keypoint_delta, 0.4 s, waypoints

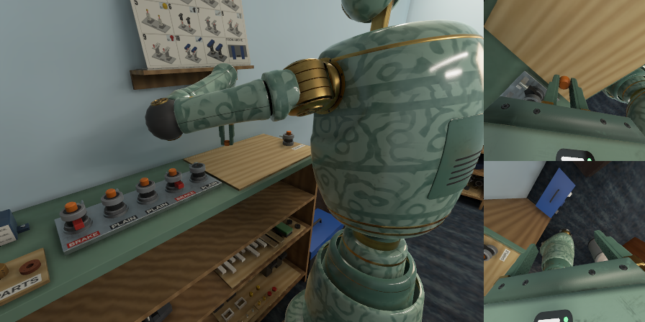R 532 193 1096, 0 100 -1, 99 0 11, 110. L -58 261 776, 0 100 -1, 98 0 -20, 20. Base. Camera 371, -1 40 92, 100 2 0

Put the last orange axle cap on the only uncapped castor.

R500500500500500500500500500 L430502428480501505519500492 B500500500
